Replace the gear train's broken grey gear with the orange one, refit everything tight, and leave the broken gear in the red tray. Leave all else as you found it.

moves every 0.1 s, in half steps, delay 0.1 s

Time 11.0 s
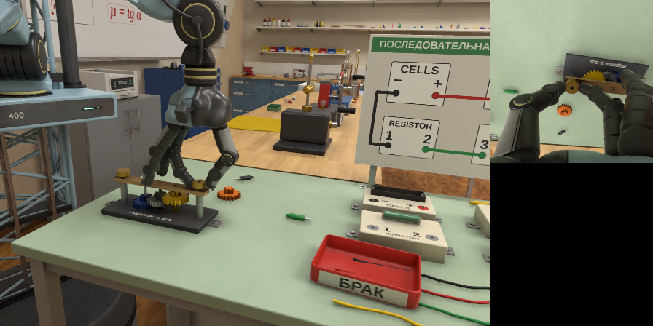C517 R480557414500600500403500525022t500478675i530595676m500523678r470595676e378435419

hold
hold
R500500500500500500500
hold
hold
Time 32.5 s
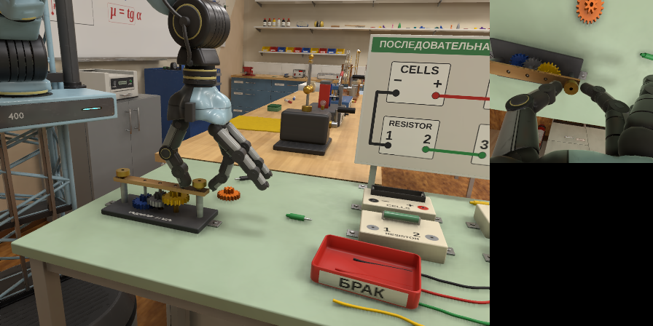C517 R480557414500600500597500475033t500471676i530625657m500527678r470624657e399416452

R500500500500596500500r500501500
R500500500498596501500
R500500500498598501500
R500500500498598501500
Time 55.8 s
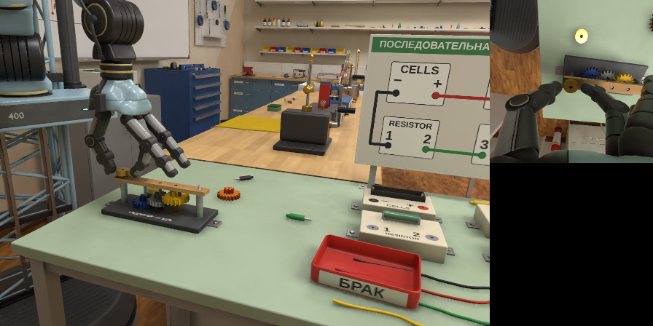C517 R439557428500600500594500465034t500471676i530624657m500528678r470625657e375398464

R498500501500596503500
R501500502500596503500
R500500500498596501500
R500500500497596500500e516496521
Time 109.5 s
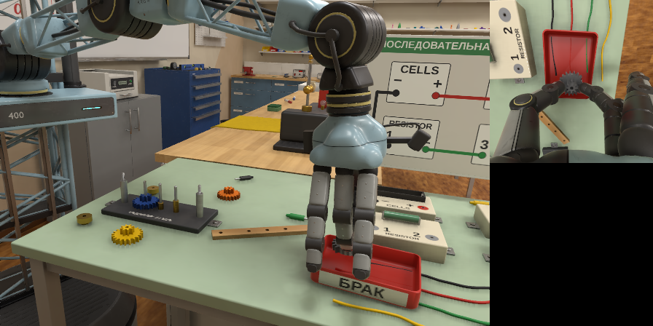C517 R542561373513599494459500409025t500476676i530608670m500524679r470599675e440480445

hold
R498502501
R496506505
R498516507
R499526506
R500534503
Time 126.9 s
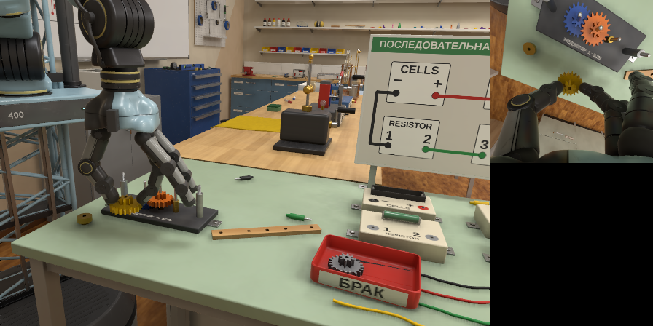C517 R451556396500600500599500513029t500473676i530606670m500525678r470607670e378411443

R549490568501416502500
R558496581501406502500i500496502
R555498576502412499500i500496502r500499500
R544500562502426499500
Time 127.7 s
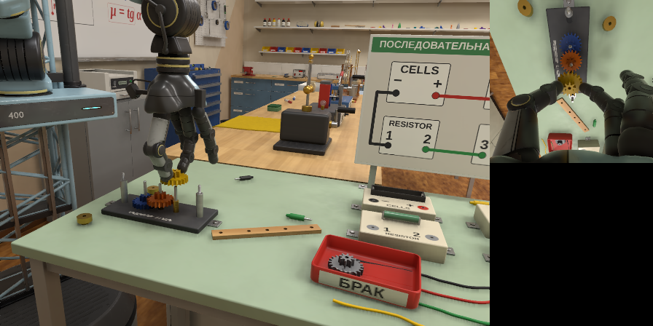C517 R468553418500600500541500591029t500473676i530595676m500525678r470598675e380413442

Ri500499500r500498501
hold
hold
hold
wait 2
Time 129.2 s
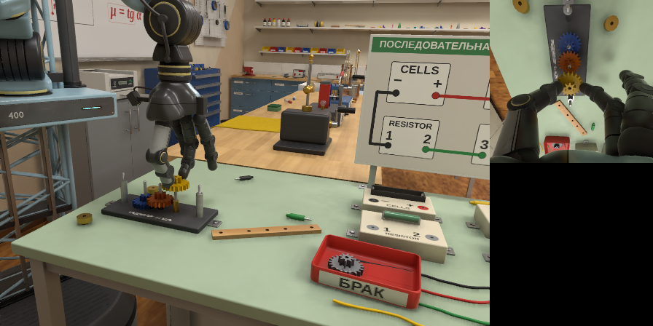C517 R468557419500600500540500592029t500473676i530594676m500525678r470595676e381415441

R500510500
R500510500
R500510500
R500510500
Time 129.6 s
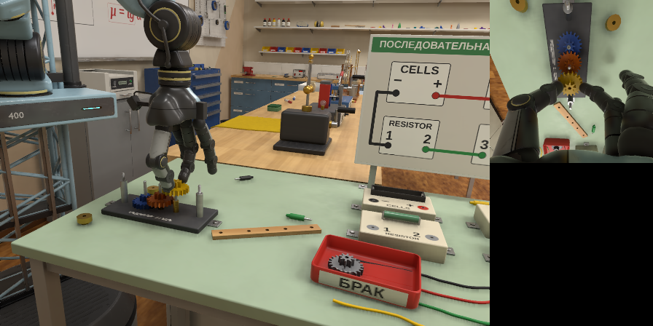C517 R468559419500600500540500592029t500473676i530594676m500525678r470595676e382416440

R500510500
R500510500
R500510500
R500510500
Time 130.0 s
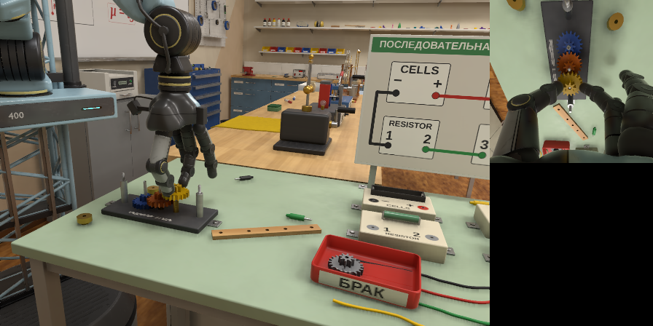C517 R468561419500600500540500592029t500473676i530594676m500525678r470595676e383417439

R500508500
R500508500
R500508500
hold
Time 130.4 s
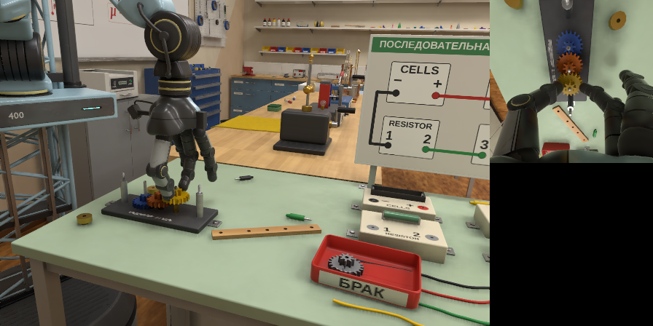C517 R468563419500600500540500592029t500473676i530594676m500525678r470595676e383418438

hold
R500500500i500501500
Rt500503499i500508496m500494498r500508496
R500498500t500498500i500520489m500501499r500518490
R500496500t500495500i500522487m500505500r500522486
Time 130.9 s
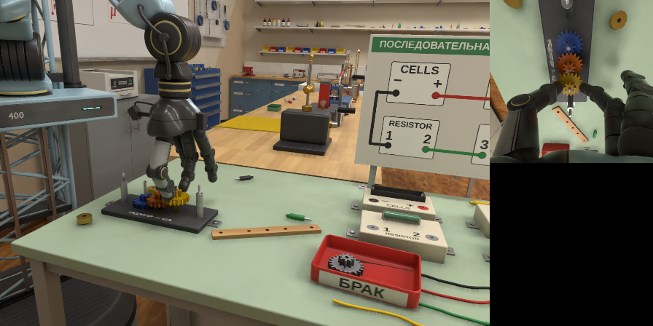C517 R468564419500600500540500592029t500473676i530599674m500525678r470599674e384418438

R500488500t500494500i500516489m500506500r500519486
R500478500i500512490r500514489
R508462497500494500500t500498500i500508493m500502500r500508494
R518454494500488500500r500504497
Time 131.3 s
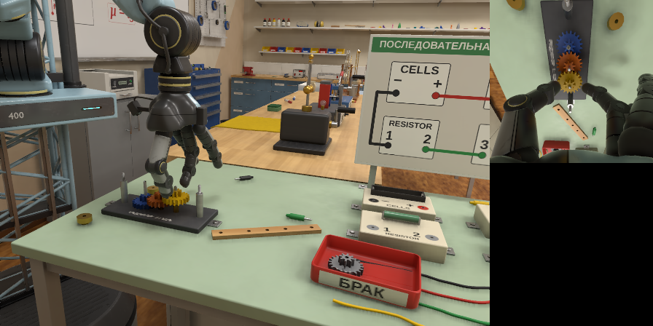C517 R468560419500600500539500592040t500467676i530621660m500531678r470622659e383417439

R542458486500482500500
R566468481500478500500
R585482474500472500500
R596492471500470500500
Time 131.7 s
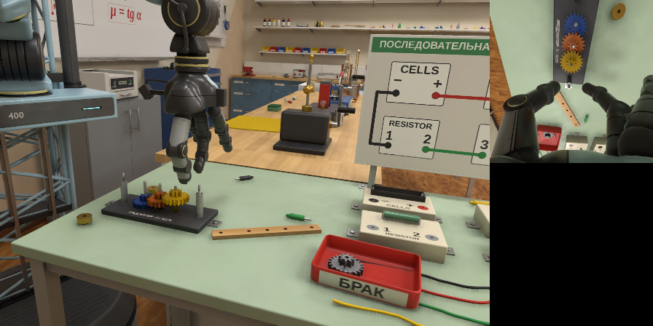C517 R478552416500600500525500597040t500467676i530624657m500531678r470624657e384418438

R599504468500468500500
R600512470500468500500
R596524471499470498500
R590534473499470498500
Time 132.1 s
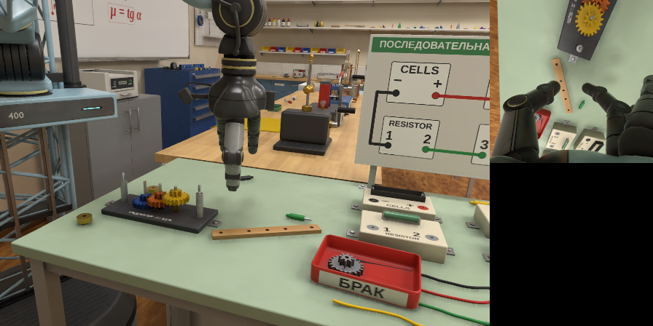C517 R499553409499600501502499600040t500467676i530624657m500531678r470625657e396432432

R569546478499474498500
R545552486499478498500
R522546493498486497500
R509532498498492497500
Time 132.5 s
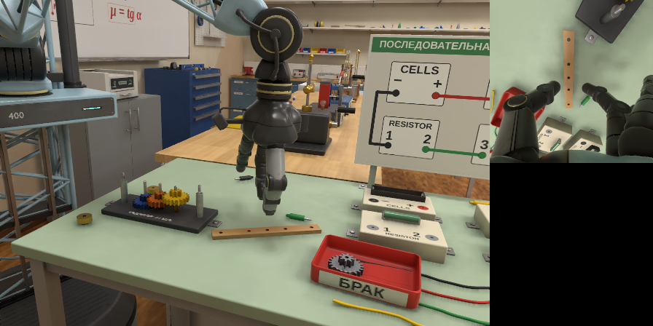C517 R512563405499600501483499599040t500467676i530624657m500531678r470625657e408448428

R502516499
hold
hold
hold
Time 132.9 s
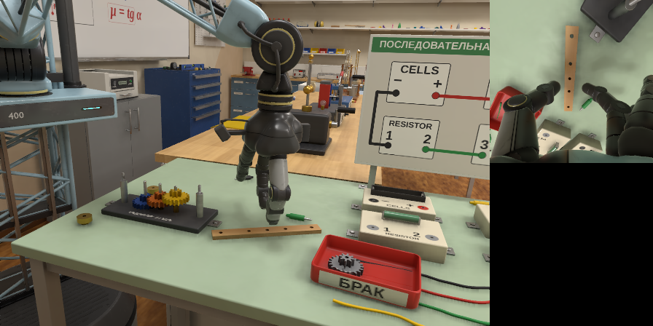C517 R513566405500600500481500598040t500467676i530624657m500531678r470625657e410450427

hold
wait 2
R500506500t500504500m500496500
R500512500t500507500m500493500
R500522500t500510500m500490500e503516490
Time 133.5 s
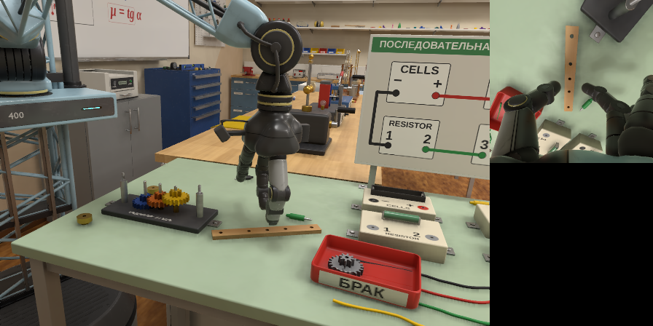C517 R513567405500600500481500598036t500469676i530624657m500529678r470625657e410450427

R500528497t500501500m500498500
R500526497t500504499i500497502m500494498r500497503
R500520500t500501500i500501500m500498500r500501500
R498512501t500505500m500496500
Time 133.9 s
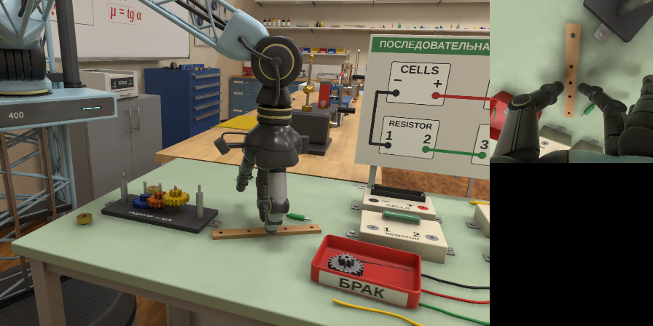C517 R513572404500600500481500598023t500475676i530623658m500521677r470624658e410453426

R500508500m500497501r500501499
Rt500501500m500499500
R500500500t500503499i500498502m500494498r500499501
Rt500501500i500501500m500499500r500501499
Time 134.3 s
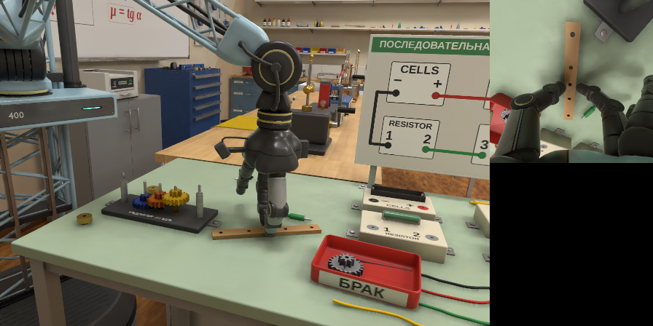C517 R513573404500600500481500598017t500478676i530625657m500519678r470623658e411454426

Rt500501500i500500501m500499500
Ri500500499m500501501
Rt500503500m500497500
Rt500504500i500501499m500496500
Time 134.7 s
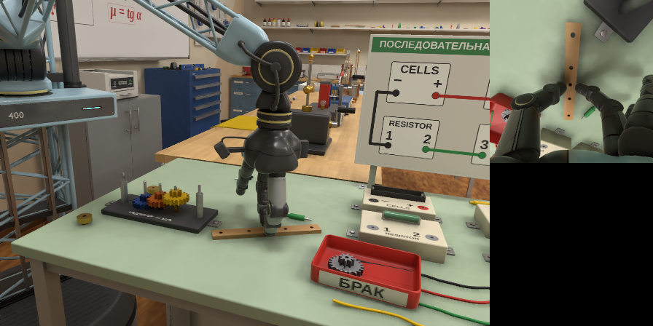C517 R513573404500600500481500598014t500479675i530623658m500517678r470623659e411454426

Rt500504500m500496500
Rt500504500m500496500
Rt500504500m500496500
Rt500504500m500496500
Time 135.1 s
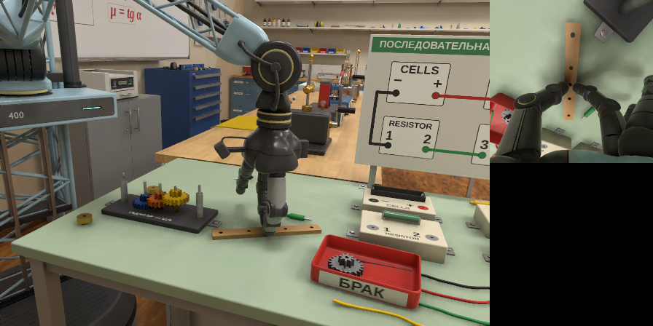C517 R513573404500600500481500598005t500484675i530625657m500512678r470623659e411454426

Rt500504500m500496500
Rt500504500m500496500
Rt500502499i500499501m500496498r500501499
Rt500504498i500494505m500492496r500498502
Rt500505497i500493506m500491495r500493506
Ri500492506m500491496r500491507
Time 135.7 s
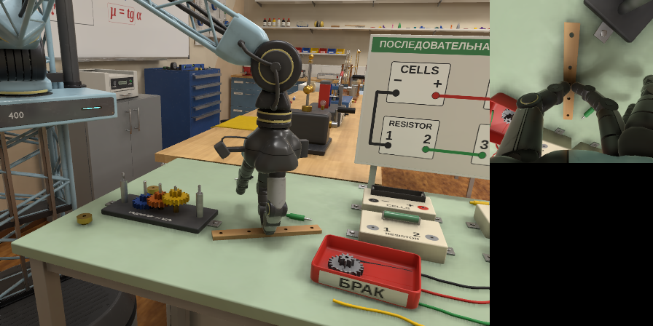C517 R513573404500600500481500598001t500486676i530623658m500510678r470622660e411454426

R500492500i500492506r500491507
R498482501i500492506r500493505
R496464501i500492505r500494504
R491448502i500492505
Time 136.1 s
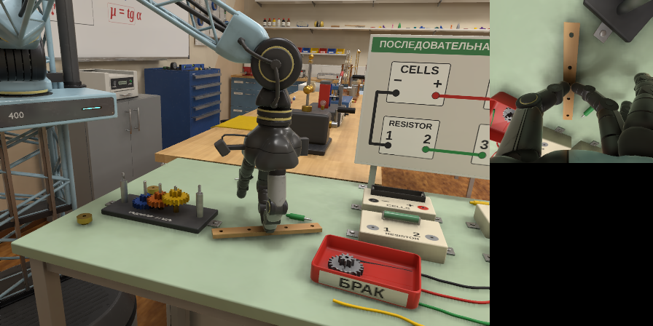C517 R513572404500600500481500598001t500485676i530613666m500510678r470612668e410453426

R476432508i500492505r500496502
R459424516500504500500i500492505r500496502
R437428520500512500500i500492504r500495503
R422440523501520502500i500493504r500495503
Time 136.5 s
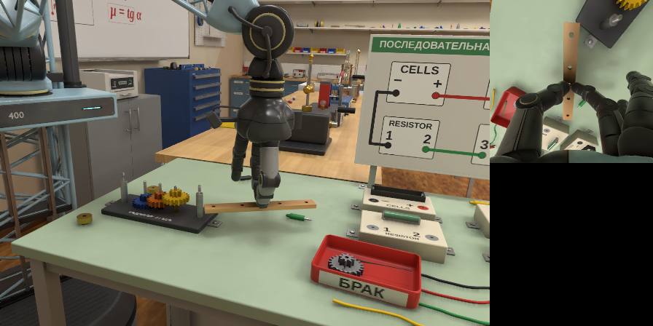C517 R508558406501600500482501598001t500485676i530603672m500510678r470605671e404443428

R410456527501526502500i500494503r500495502
R406468531501530502500
R401478532501532502500r500498501e432432526
R400486530501530502500r500496502
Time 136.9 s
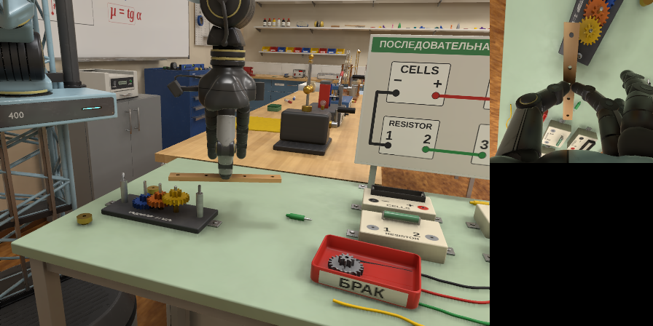C517 R490548412501600499500501600001t500485676i530595676m500510678r470599674e390425434

R400492530503530500500
R404498532504530502500
R418508527502526503500
R434520519501520502500
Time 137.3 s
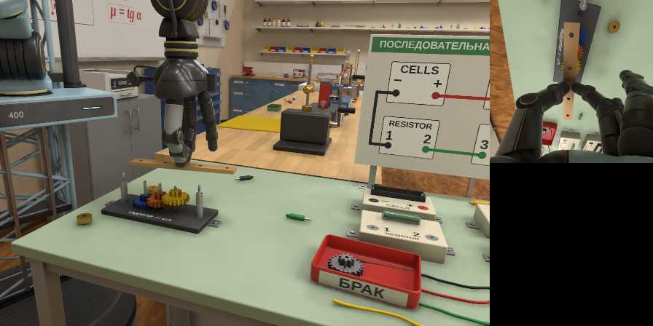C517 R469546419501600500523500597001t500485676i530595676m500510678r470596676e376412441

R460526513501514502500
R480524507501508502500
hold
R500504500
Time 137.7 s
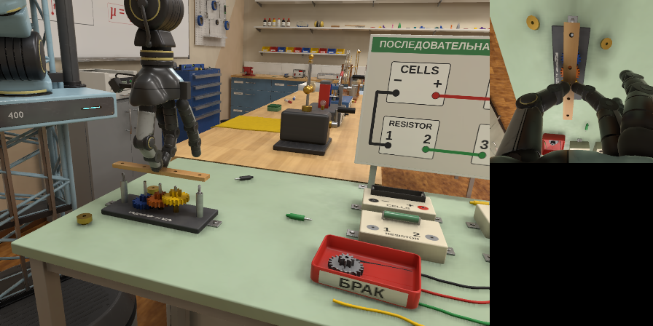C517 R460551422500600500534500594001t500485676i530595676m500510678r470595676e373409444

R500500500
hold
hold
hold
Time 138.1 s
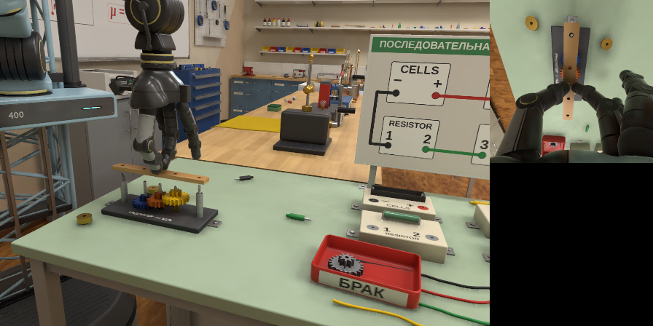C517 R460552422500600500534500594001t500485676i530595676m500510678r470595676e374409444

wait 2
R500502500
R500504500
R500506500
R498506501
R498508501
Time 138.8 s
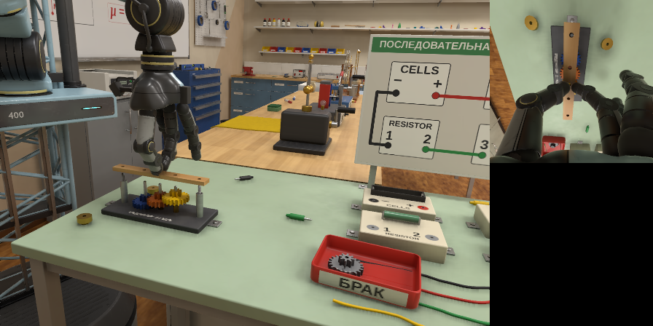C517 R460553422500600500534500594001t500485676i530595676m500510678r470595676e374409444

R500510500500498500500
R500510500
R500510500
R500510500
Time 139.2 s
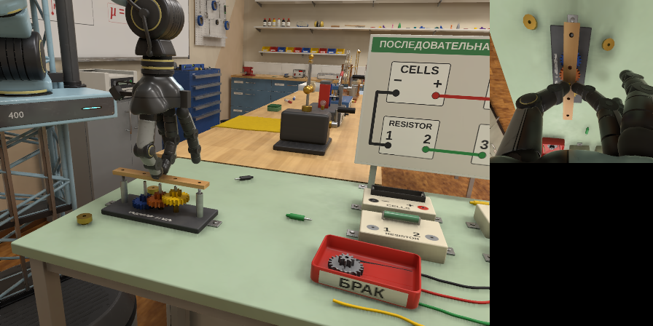C517 R460555422500600500533500594001t500485676i530595676m500510678r470595676e375410443

R500510500
R500510500
R498510501
R500510500
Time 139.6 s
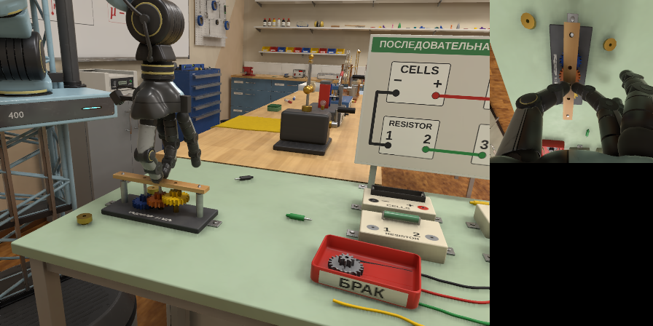C517 R460557422500600500533500594001t500485676i530595676m500510678r470595676e376411442

R500506500
R500502500
hold
hold
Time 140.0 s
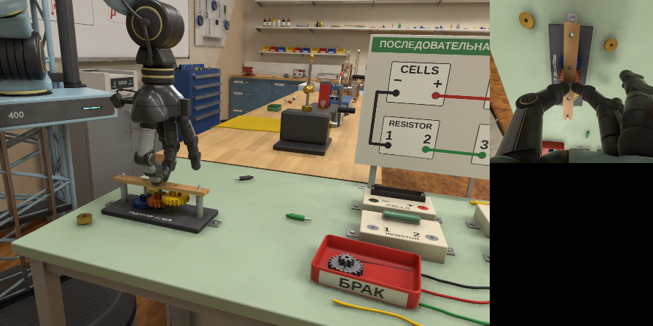C517 R460558422500600500533500594001t500485676i530595676m500510678r470595676e376412442

Rt500503498i500503499m500494497r500502499
R500500500t500496500i500514492m500504499r500514492
R500498500t500487500i500523486m500514500r500523486
R500494500t500485501i500520487m500518501r500521486
R500486500500502500500i500515488r500515488
R500480503500506500500i500509492r500509492
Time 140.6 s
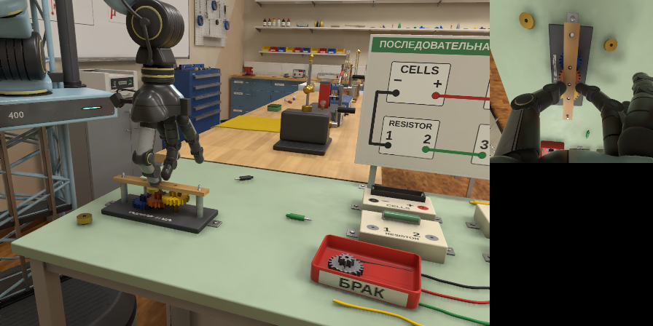C517 R460558422500600500533500594021t500476676i530615665m500521678r470615664e376412442

R494476515500520500500t500497500
R486478531500538500500r500502498
R476488555500560500500r500501500
R470500573500576500500
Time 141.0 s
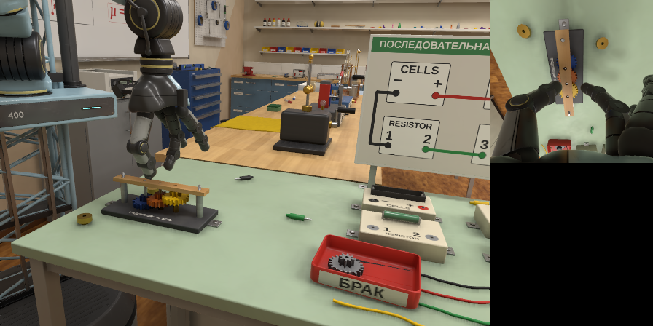C517 R458553425500600500547500588034t500470676i530624657m500528678r470624657e375407447

R466514578498582501500
R468526577500582503500
R474538565501580502500
R480550547500576500500
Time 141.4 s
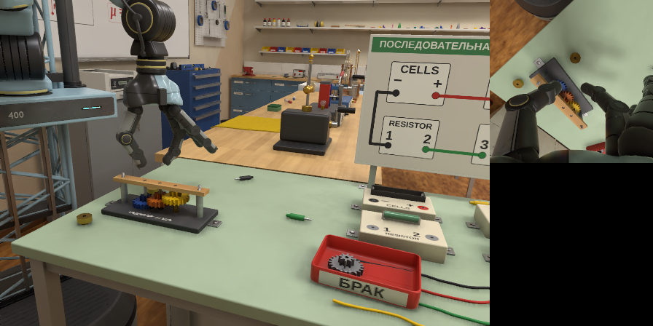C517 R452556441500600500588500547035t500470676i530624657m500528678r470625657e378400462

R486550531500560500500
R492542516500538500500
R496524505500520500500
R500510500500508500500
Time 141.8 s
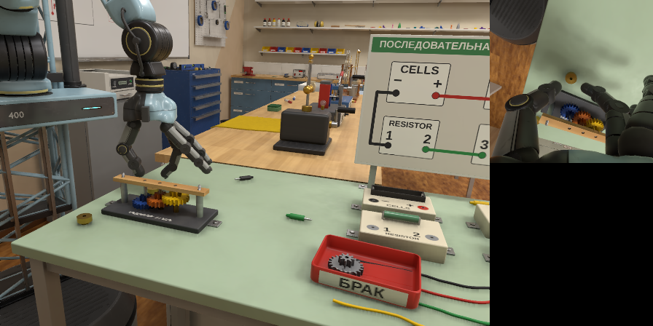C517 R449566448500600500600500504035t500470676i530624657m500528678r470624657e386401466

hold
R500500500
hold
hold
hold
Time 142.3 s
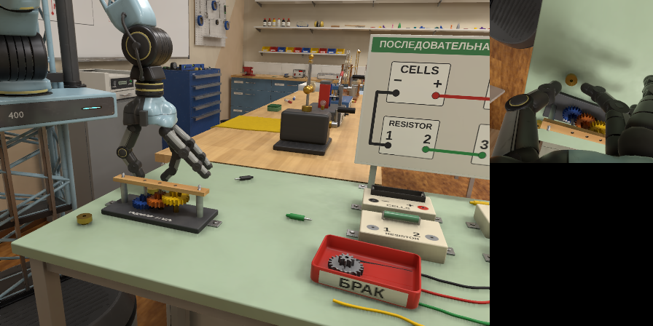C517 R449567448500600500600500501035t500470676i530624657m500528678r470624657e387402466

hold
R500504500
R500512500
R500522500
R498528501
R500526500
